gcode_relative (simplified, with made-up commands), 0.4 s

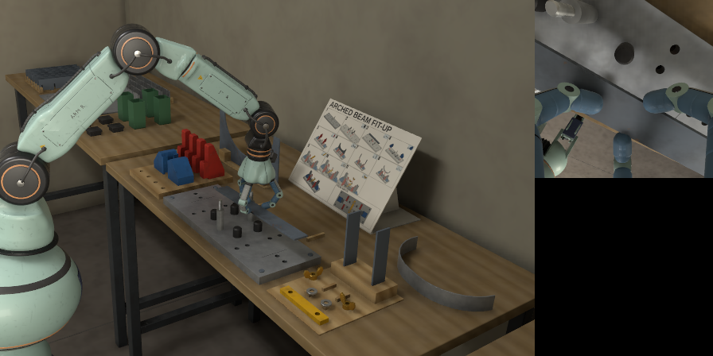R 509 -145 967, -2 8 -100, -1 -100 -8, 41, tips 0 -29 133, 25 13 133, -26 13 133. Base. Camera -334 -1382 1706, 53 75 -40, 82 -57 4

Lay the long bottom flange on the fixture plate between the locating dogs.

G91 G1 X-1.2 Y0.9 Z-43.1 A-0.2 B0.2 C0.0 S26.4
